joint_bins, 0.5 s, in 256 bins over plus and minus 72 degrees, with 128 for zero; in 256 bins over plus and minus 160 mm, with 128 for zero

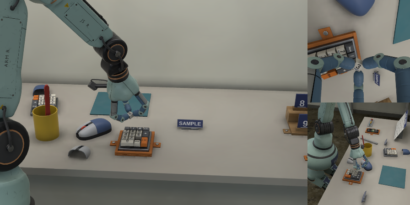R joints 38 3 127 21 24 -16, 333 -254 876, 27 -16 -95, 74 -59 31, 17, tips 0 -16 132, 14 8 132, -14 8 132. Torso joints 145. Base. Camera -994 -470 1592, 89 10 -45, 11 -99 0

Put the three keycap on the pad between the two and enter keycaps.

140 141 117 117 153 199 27 128 128 128 128 128 128 128 128 128 128 128 128 128
